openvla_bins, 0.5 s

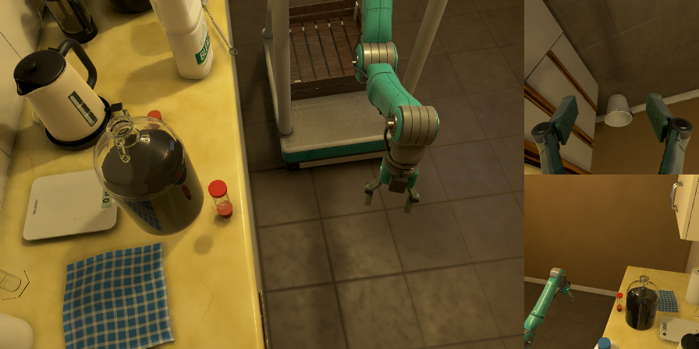R 290 68 941, 1 69 73, 97 18 -19, 77. Camera 1771, -7 -49 -87

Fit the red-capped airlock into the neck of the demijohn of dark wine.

48 118 114 95 144 190 205
